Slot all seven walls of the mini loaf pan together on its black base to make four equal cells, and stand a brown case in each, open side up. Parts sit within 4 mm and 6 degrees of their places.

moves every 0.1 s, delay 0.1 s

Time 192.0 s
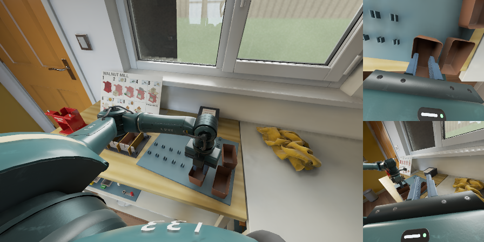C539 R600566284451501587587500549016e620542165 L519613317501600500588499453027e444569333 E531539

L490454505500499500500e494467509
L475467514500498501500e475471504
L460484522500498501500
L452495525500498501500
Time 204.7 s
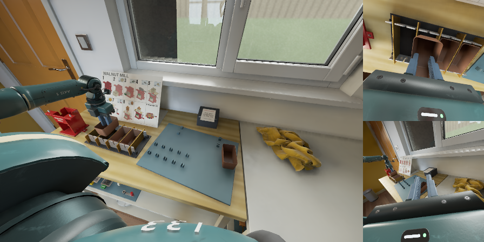C539 R600566284451501587587500549016e620542165 L409608374496600502595505468027e387539302 E531539

L501520500
L500521500
L500520500
L500519500
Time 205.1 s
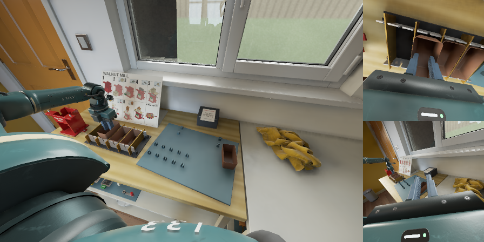C539 R600566284451501587587500549016e620542165 L409616374496600501595504468027e389541304 E531539

L500516500
L500512500
L500507500
hold
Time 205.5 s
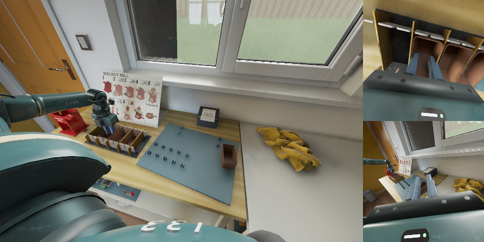C539 R600566283451501587587500549016e620542165 L409623374496600501595504468027e390542305 E531539

hold
L500500500500500500490
hold
hold
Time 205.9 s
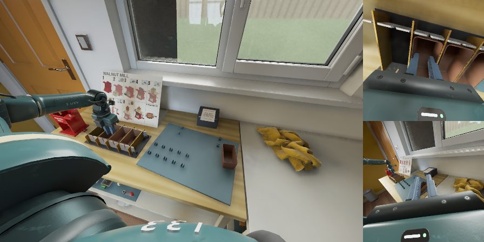C539 R600566283451501587587500549016e620542165 L409623374496600501595504468021e390542305 E531539

hold
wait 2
L500489500
L501477500
L505464499
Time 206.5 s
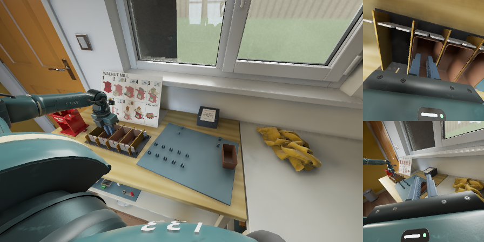C539 R600566283451501587587500549016e620542165 L409621374496600501595504468017e389542305 E531539

L511459497
L528471493500499500500
L545488489499498500500
L554497487
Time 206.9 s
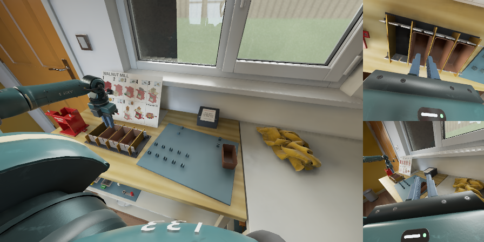C539 R600566284451501587587500549016e620542165 L415606372496600502595504469017e388539303 E531539

L556500487500499499500
L555500487500499499500
L555501486499498499500e514508520
L555501487
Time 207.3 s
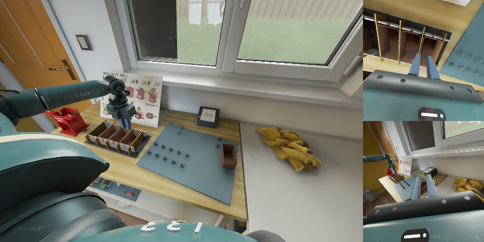C539 R600566284451501587587500549016e620542165 L438606367496600501596504471017e392543308 E531539

L555500487500499499500
L554501486500499499500
L554500486500498499500
L555500487e530510524
